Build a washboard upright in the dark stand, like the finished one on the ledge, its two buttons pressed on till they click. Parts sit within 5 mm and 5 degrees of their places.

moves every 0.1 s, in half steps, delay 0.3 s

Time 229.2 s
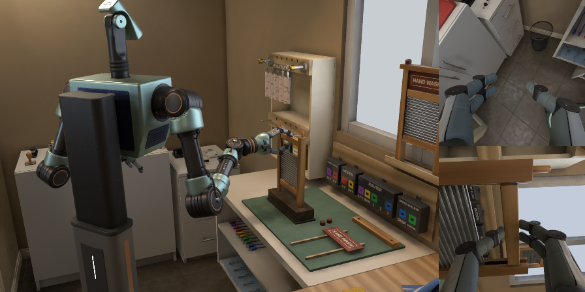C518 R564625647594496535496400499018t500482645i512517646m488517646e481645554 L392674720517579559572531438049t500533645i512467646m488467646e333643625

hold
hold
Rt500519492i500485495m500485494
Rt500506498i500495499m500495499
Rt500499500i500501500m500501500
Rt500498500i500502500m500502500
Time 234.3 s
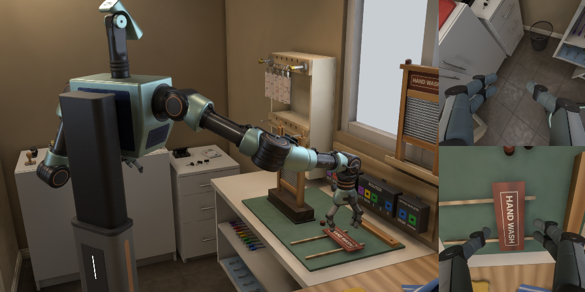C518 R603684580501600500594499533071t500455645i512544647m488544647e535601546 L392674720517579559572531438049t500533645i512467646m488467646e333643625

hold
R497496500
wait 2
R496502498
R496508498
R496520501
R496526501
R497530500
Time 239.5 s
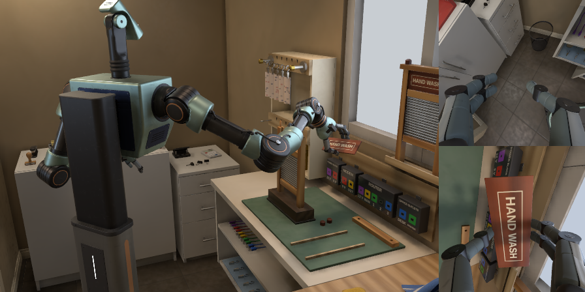C518 R612624649568566533549426547057t500463645i512537647m488537646e535612565 L392674720517579559572531438049t500533645i512467646m488467646e333643625

R388422514536514456500
R378440487537512460500
R376460464532508467500
R385478449526504475500
R402492445518502482500
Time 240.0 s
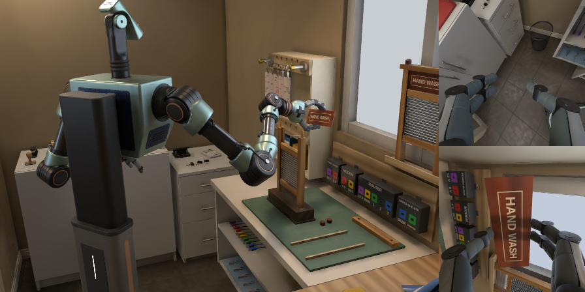C518 R590601660590524535518403519057t500463645i512537647m488537646e521630573 L392674720517579559572531438049t500533645i512467646m488467646e333643625

R431504457511502488500
R458510473505502490500
R481512487
R493512495
R499508498
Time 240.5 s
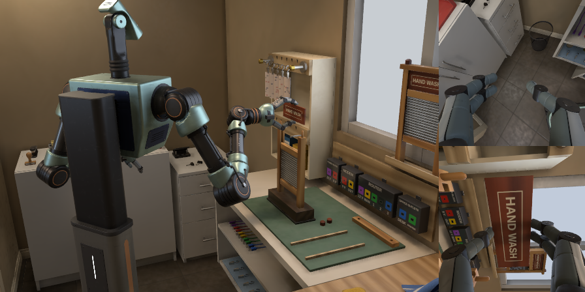C518 R565596649594501535501400500057t500463645i512537647m488537646e501641563 L392674720517579559572531438049t500533645i512467646m488467646e333643625

hold
R499502498
R499500498
hold
hold
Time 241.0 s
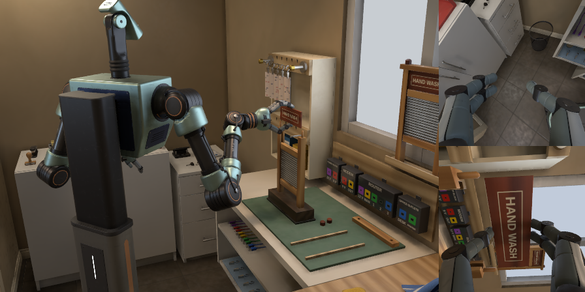C518 R564599648594499534499400500057t500463645i512537647m488537646e498642562 L392674720517579559572531438049t500533645i512467646m488467646e333643625

hold
hold
R499500496
hold
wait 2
R500498497
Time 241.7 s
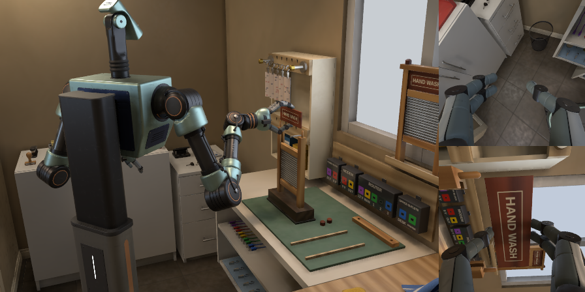C518 R564599648594499534499400500057t500463645i512537647m488537646e499642561 L392674720517579559572531438049t500533645i512467646m488467646e333643625

R500500497
R500504494
R500510494
R499518496503500500500
R499526498507500502500
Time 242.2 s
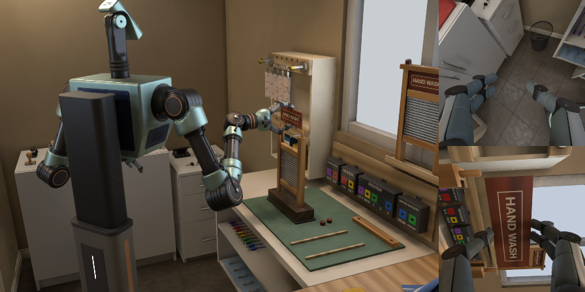C518 R565600647594499534500400500057t500463645i512537647m488537646e499641560 L392674720517579559572531438049t500533645i512467646m488467646e333643625

R499526498
R497522497504500502500
R499514496
R500508494
R500504494499500498500
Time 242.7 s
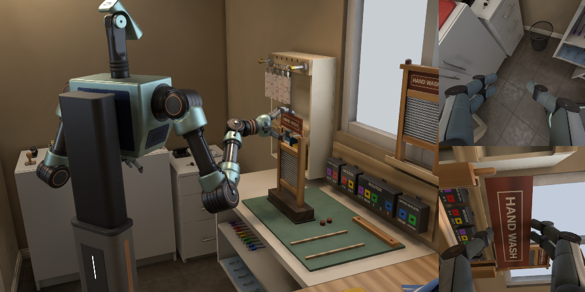C518 R565606647594499534501400496057t500463645i512537647m488537646e495642558 L392674720517579559572531438049t500533645i512467646m488467646e333643625

R499506493496500498500
R499510496495500497500
R497512500495500497500
R497514503
R497512503
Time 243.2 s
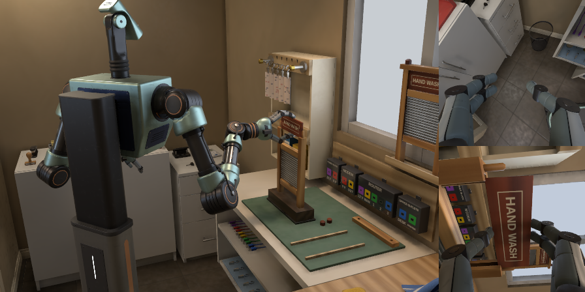C518 R565609646594499534500400498057t500463645i512537647m488537646e495642555 L392674720517579559572531438049t500533645i512467646m488467646e333643625

hold
R497500500
hold
hold
R499500498
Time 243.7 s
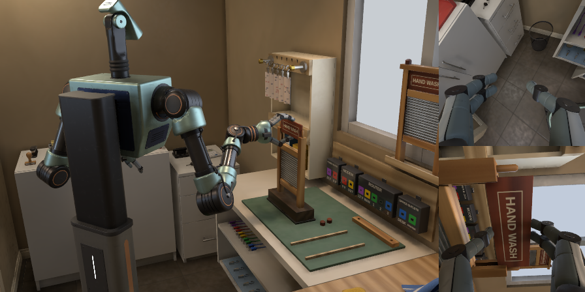C518 R565611647594499534499400500057t500463645i512537647m488537646e492643556 L392674720517579559572531438049t500533645i512467646m488467646e333643625

R499506498
R500514497
R497518497
R497522497
R497522497
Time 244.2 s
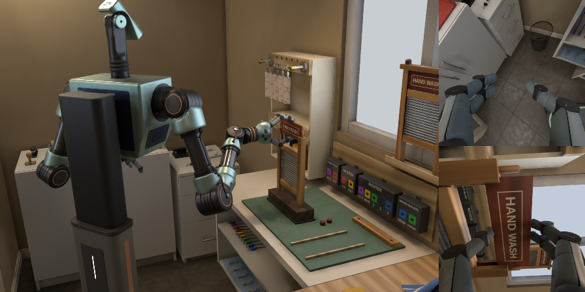C518 R565613647594499535499400500057t500463645i512537647m488537646e491643556 L392674720517579559572531438049t500533645i512467646m488467646e333643625

R499516498
R499510498
hold
hold
hold
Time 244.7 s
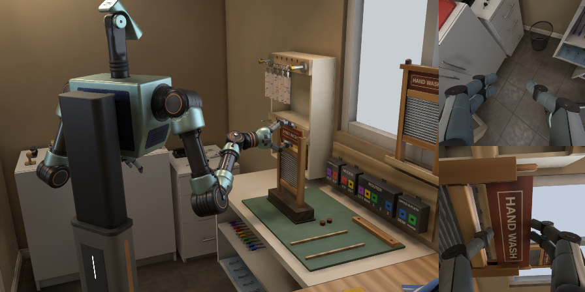C518 R565618647594499534499400500057t500463645i512537647m488537646e487644555 L392674720517579559572531438049t500533645i512467646m488467646e333643625

Rt500515497i500488498m500488498
Rt500501500i500499500m500499500
Rt500499500i500501500m500501500
Rt500498500i500503500m500503500
Rt500497500i500504500m500504500
Rt500497500i500504500m500504500
Rt500497500
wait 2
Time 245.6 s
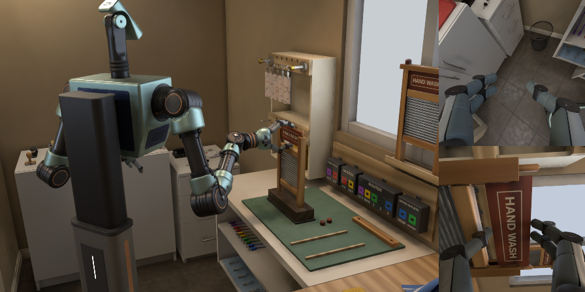C518 R565618647594499534499400500065t500458645i512541647m488541647e487644555 L392674720517579559572531438049t500533645i512467646m488467646e333643625

R496500495t500498500
R492500494
R488500495
R482500492
R474498488
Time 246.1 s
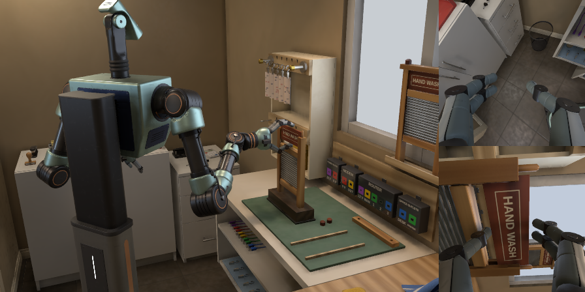C518 R564618647594499534499400500068t500457645i512542647m488542647e486644555 L392674720517579559572531438049t500533645i512467646m488467646e333643625

R460500481497500500500
R447506475494500500500t500501500
R448524461485502497500t500509500i500492500m500492500
R459548443466504495500t500512500i500488500m500488500
R473568428450504491500t500512500i500488500m500488500
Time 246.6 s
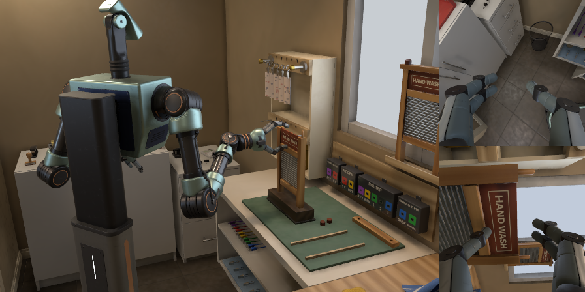C518 R556619643594500534499400502069t500456645i512542647m488542647e474646553 L392674720517579559572531438049t500533645i512467646m488467646e333643625

R479578415440504491500t500503500i500498500m500498500
R485574415441504493500t500512497i500491498m500491498
R487562427448502495500t500502500i500498500m500498500
R490546445461500497500t500511497i500490498m500491498
R494530466475502498500t500498502i500500501m500500501
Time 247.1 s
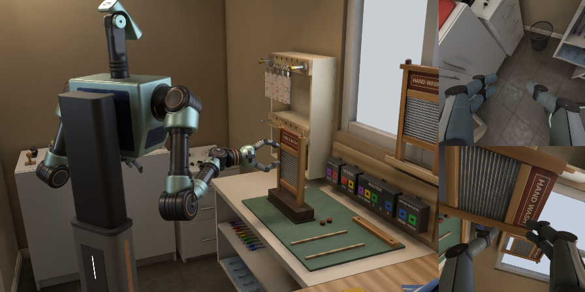C518 R548636625595508530494410543046t500469645i512531646m488531646e465636533 L392674720517579559572531438049t500533645i512467646m488467646e333643625

R497516481486502499500t500506499i500495499m500495499
R499506493t500496502i500503501m500502501
Rt500497501m500502501
Rm500503501
hold
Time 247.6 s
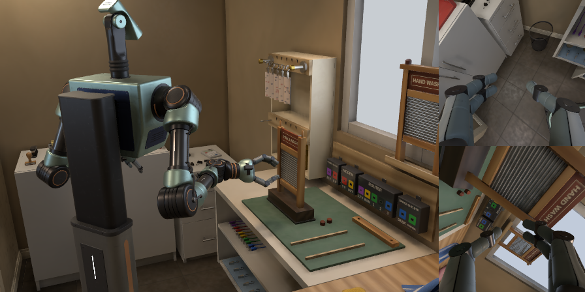C518 R547643616595512527492422562033t500475644i512525646m488525646e466630525 L392674720517579559572531438049t500533645i512467646m488467646e333643625

hold
hold
R498500501
R500500503
hold
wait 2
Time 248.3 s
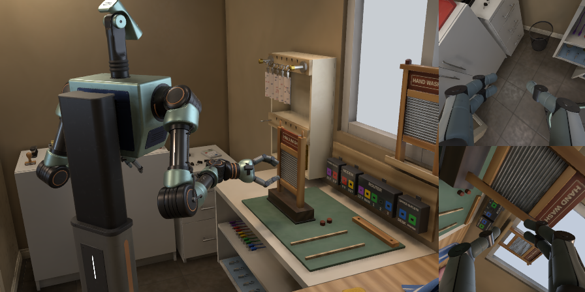C518 R547643616595512527492422562039t500471646i512528646m488528647e466631526 L392674720517579559572531438049t500533645i512467646m488467646e333643625

B501496498
B504486491
B508471481
B512457471
B515446465
B515443463
